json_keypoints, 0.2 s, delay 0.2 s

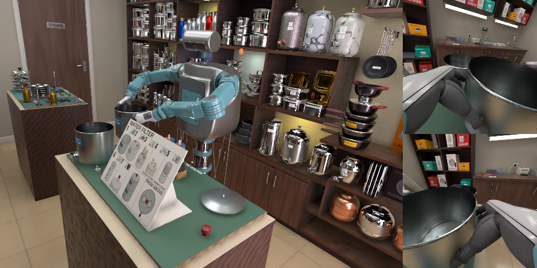R 458 -161 180, 1 66 -75, 100 -2 0, 77, tips 13 -16 122, 15 108 123, 6 43 74. L 459 -14 180, 0 -76 -65, -100 0 0, 78, tips 13 16 121, 15 -108 123, 7 -44 74. Base. Camera 1022 1258 632, -59 -74 -34, -80 60 7
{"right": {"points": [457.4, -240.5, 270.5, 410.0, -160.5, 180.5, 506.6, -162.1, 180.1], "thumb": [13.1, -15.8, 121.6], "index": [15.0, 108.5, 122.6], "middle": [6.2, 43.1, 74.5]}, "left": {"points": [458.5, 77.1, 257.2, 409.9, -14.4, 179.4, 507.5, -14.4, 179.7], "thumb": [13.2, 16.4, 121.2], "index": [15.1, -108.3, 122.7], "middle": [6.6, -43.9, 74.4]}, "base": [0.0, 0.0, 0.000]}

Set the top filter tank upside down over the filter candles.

{"right": {"points": [449.6, -235.0, 317.8, 409.2, -154.4, 228.6, 490.9, -155.1, 228.4], "thumb": [25.1, -0.8, 125.6], "index": [19.1, 93.0, 127.8], "middle": [6.1, 43.9, 74.7]}, "left": {"points": [450.0, 71.0, 304.2, 408.4, -20.9, 227.2, 490.8, -21.4, 227.3], "thumb": [26.6, -2.5, 127.3], "index": [17.9, -93.2, 127.7], "middle": [6.6, -44.0, 74.5]}}
